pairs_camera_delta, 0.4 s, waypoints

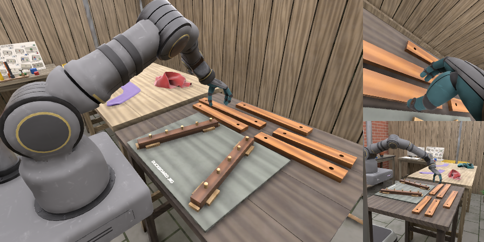R 151 -76 803, 6 87 50, 98 -14 13, 50, tips 12 8 105, 17 70 105, 3 71 105. Base. Camera 419, -6 -86 -50

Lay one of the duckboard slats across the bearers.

position x=+55 y=-24 z=+38 rotation rx=-1.6 ry=-23.1 rz=-13.2 grip=+1 thumb thumb_x=+0 thumb_y=+0 thumb_z=+0 index index_x=+0 index_y=+0 index_z=+0 middle middle_x=+0 middle_y=+0 middle_z=+0 | base forward=+0 left=+0 turn_left=+0.0
